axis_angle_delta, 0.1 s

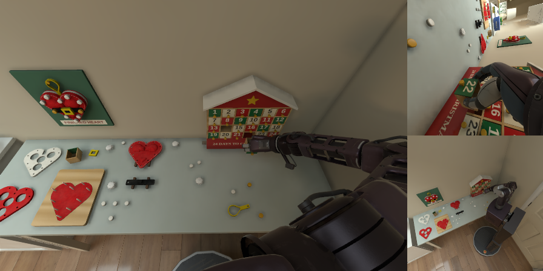R 415 -407 898, 52 -24 -82, 43 90 0, 41, tips 13 14 105, 20 67 105, 6 67 105, -9 35 47, -18 35 43. Base. Head -26 52. Camera 118 -37 1522, 56 -27 -79, -44 -90 0

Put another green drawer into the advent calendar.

position: 1.3 -0.3 0.0; rotation: -0.35 0.02 0.94 0.3; gripper: 2.6; thumb: 0.1 1.8 -0.4; index: -0.1 -0.9 -0.1; middle: 0.0 -0.9 -0.2; ring: 0.0 0.0 0.0; little: 0.0 0.0 0.0
base: 0.0 0.0 0.0
head: 0.1 -0.1
